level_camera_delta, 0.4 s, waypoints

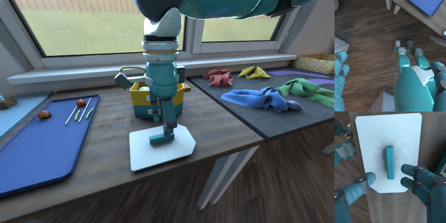R -10 187 212, 1 100 0, -30 0 95, 39, tips 0 -32 146, 12 25 147, -12 24 147. L -303 -158 -126, 0 100 0, 70 0 72, 126, tips 0 75 145, 12 -74 147, -12 -74 147. Base. Head -46 36. Camera 266, 0 58 81, 100 0 0

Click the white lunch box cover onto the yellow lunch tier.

R499506499500500500487t500511498i500494498m500494498 B500500500
